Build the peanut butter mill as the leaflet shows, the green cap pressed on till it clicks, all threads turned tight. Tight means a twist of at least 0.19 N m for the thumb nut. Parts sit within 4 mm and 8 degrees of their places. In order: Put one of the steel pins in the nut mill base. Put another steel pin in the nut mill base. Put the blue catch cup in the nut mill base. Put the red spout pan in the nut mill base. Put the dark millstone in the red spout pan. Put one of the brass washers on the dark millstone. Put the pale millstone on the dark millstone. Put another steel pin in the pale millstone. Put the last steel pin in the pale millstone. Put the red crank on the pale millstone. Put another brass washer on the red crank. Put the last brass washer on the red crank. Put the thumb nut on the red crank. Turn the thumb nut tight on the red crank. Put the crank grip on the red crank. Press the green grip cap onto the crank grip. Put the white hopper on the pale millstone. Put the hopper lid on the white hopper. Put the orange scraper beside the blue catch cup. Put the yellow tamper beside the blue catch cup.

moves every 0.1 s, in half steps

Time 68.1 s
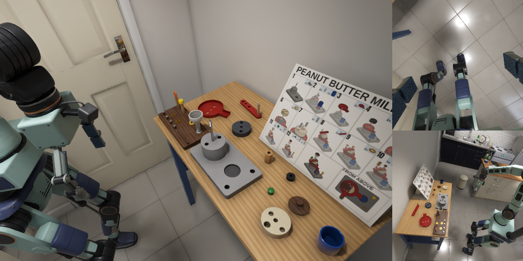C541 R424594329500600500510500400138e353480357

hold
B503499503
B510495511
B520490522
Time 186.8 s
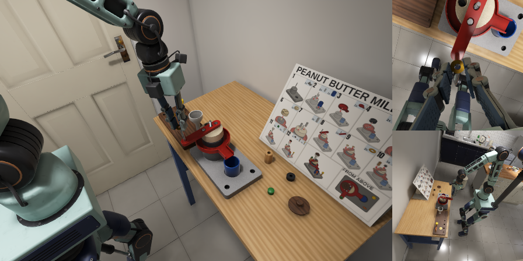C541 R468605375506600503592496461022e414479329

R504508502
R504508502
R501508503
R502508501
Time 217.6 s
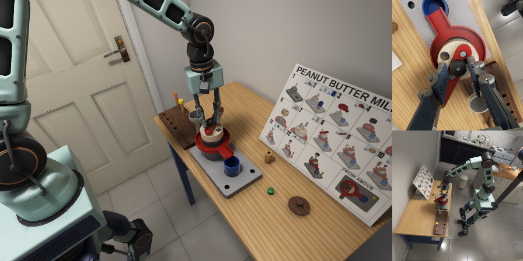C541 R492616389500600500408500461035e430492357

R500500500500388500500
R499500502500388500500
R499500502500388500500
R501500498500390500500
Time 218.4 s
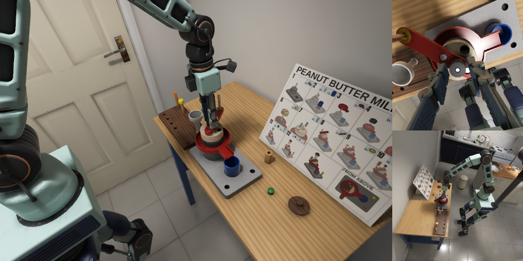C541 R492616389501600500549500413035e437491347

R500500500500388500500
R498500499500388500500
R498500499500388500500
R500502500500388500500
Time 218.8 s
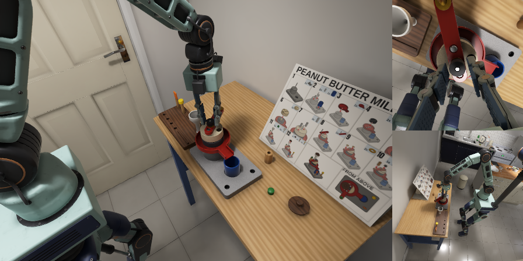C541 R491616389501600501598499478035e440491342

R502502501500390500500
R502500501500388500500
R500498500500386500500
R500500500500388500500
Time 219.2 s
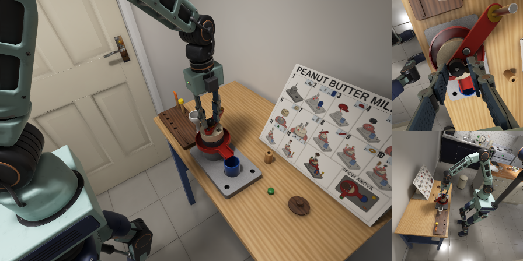C541 R492616389500600501581499558035e444493337

R500500500500388500500
R500500500500388500500
R499500502500388500500
R500502500500388500500
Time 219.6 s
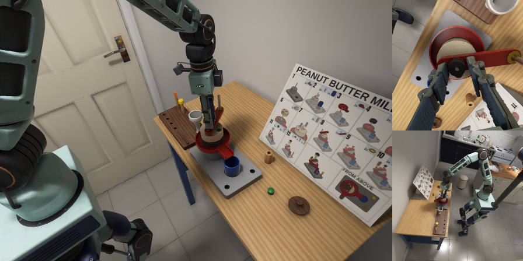C541 R492616389500600500512500599035e449495332

R500502500500388500500
R500506500500388500500
R500510500500406500500
R500514500500448500500
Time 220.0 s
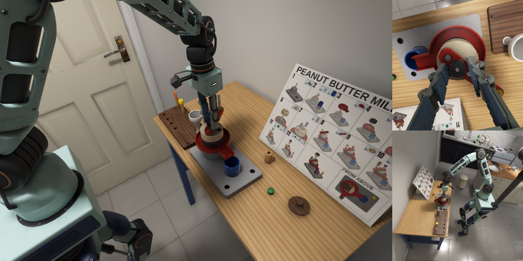C541 R492618389500600500442500582035e454498327

R500514500500486500489
hold
hold
hold
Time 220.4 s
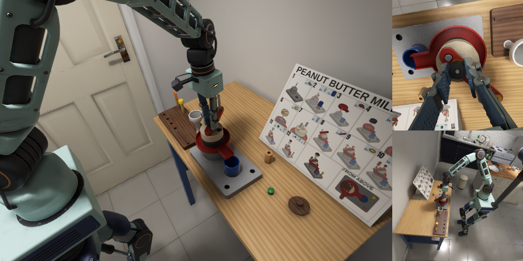C541 R492619389500600500440500580025e455499327

R500502500502518501497
R500502500500562500500
R498502499500598500500
R498502499500612500500
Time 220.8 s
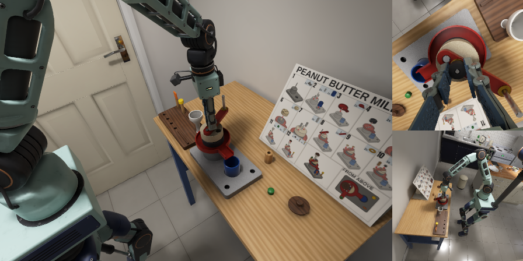C541 R492619389500600501487499599024e453497329

R497502501500616500500
R497502501500616500500
R499502502500616500500
R499502502500614500500
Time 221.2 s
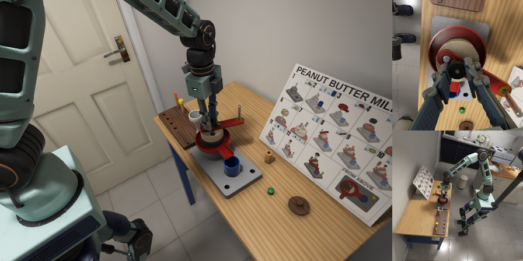C541 R492619389500600500566500575024e448494336

R499502502500614500500
R499502502500616500500
R500502504500614500500
R501502503500614500500
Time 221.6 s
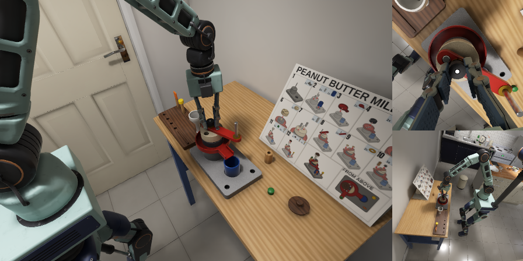C541 R491619389500600500600500500024e443493341

R501502503500614500500
R501502503501616498500
R503502504501616498500
R503502504500616500500
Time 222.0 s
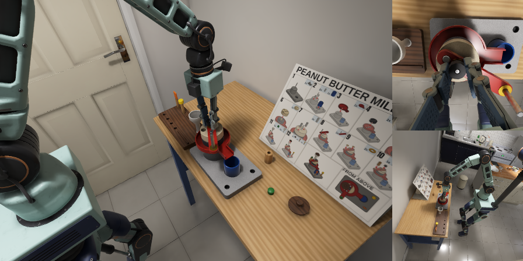C541 R491619389500600500565500424024e439492347

R503502504500614500500
R504502502500614500500
R504502502498614499500e487502521
R504502502498614499500
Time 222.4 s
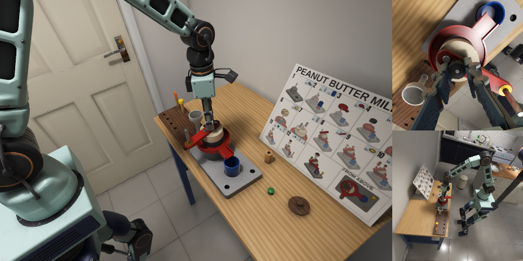C541 R491619389500600500486500401025e436492352

R504502500500614500500
R504502500500614500500
R504502500498616499500
R504502500498616499500
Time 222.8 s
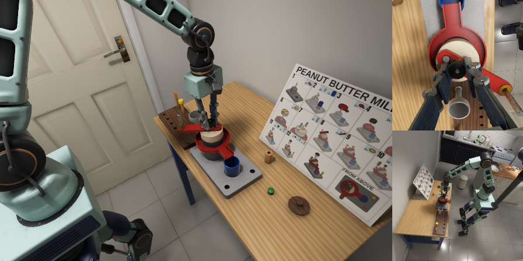C541 R491619389500600501416500446025e432493357

R504502497498614499500
R504502497500614500500
R504502497500616500500
R502502496498614499500
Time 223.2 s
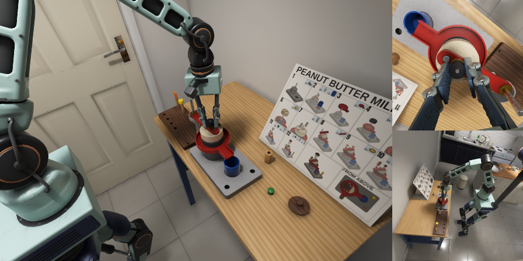C541 R491619390500600501404500527025e428494362

R502502496497614501500
R501502498499614502500
R501502498500596500500
R501502498500552500500
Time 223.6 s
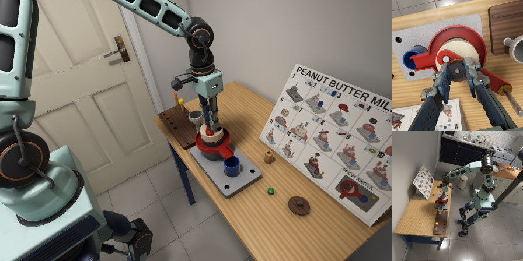C541 R492619389500600501448500585024e424497369

R501502498500516500500
hold
hold
R500502500500500500510
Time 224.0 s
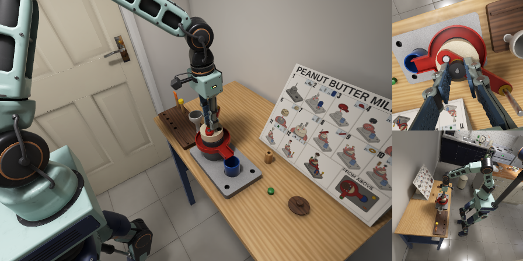C541 R492619389500600501450500587024e424497369

hold
hold
hold
R498498499500494500500
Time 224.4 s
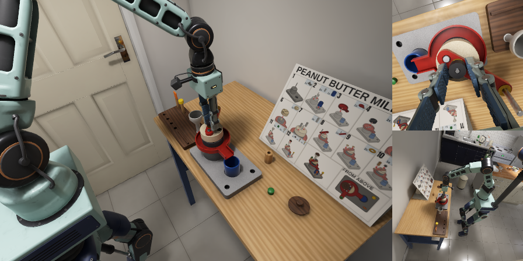C541 R492619389500600501450500586034e424497369

R498488499500484500500
R500484500500462500500
R502488501500426500500
R502498501500396500500
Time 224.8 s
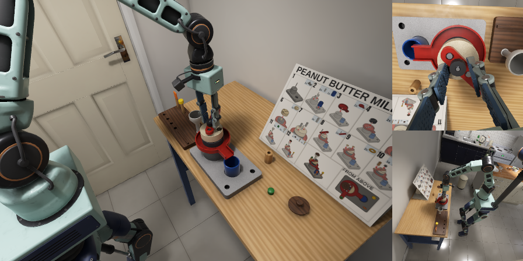C541 R492617389500600500420500560035e424495366

R500500500500386500500
R500500500500386500500
R500500500500386500500
R500500500500386500500
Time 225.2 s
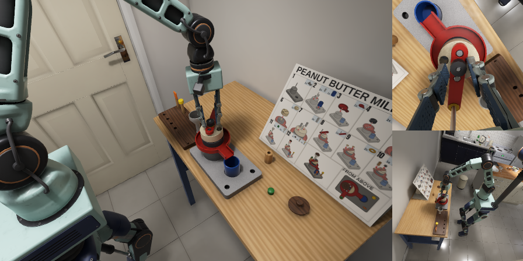C541 R492617389500600500402500479035e428493360

R498500499500384500500
R500500500500386500500
R500500500500386500500
R500500500500386500500
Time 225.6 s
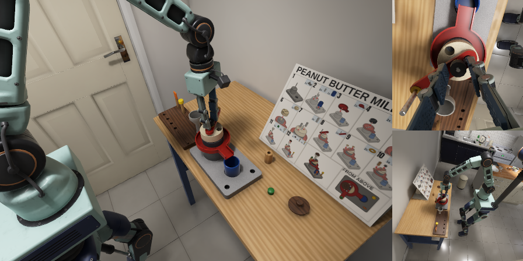C541 R492617389501600500452500412035e432492355

R500500500500386500500
R500500500500386500500
R500500500499386502500
R500500500499386502500
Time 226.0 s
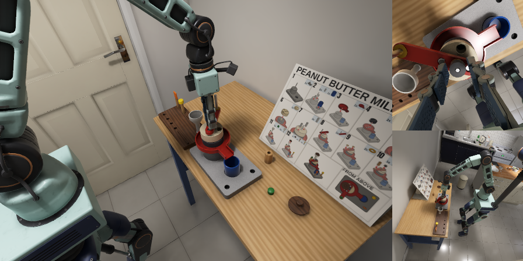C541 R492617389500600500535500406035e435491350

R500500500500386500500
R500500500500386500500
R500500500500384500500
R500500500500386500500
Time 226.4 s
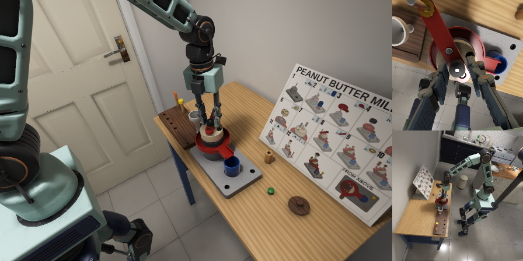C541 R492617389501600500594499466035e439492345

R500500500500386500500
R500500500500388500500
R500502500500386500500
R500500500500384500500
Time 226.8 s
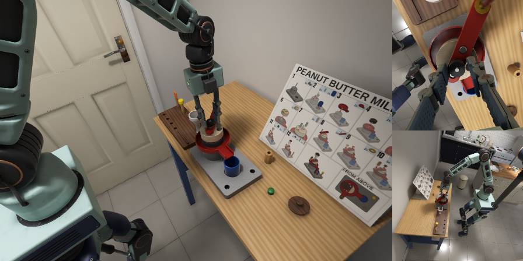C541 R492617389501600500588499548035e443492340

R500500500500386500500
R499500502500386500500
R500500500499386502500
R500500500500386500500
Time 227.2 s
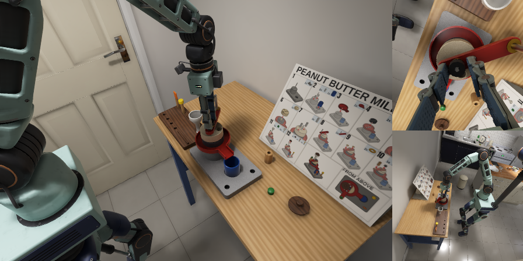C541 R492617389500600500521500598035e447494334

R500500500500386500500
R498502499500386500500
R500504500500386500500
R500510500500404500500
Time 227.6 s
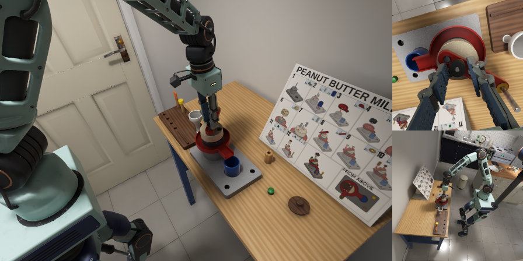C541 R492617389501600500441500581035e452497328

R500512500500448500500
R499512502502484501489
hold
hold
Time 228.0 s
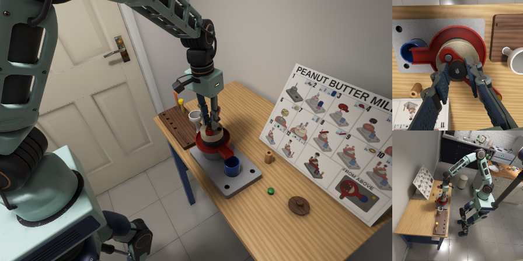C541 R492619389500600501430500571026e455499327

hold
R500502500500520500500
R500502500500564500500
R500502500499600502496
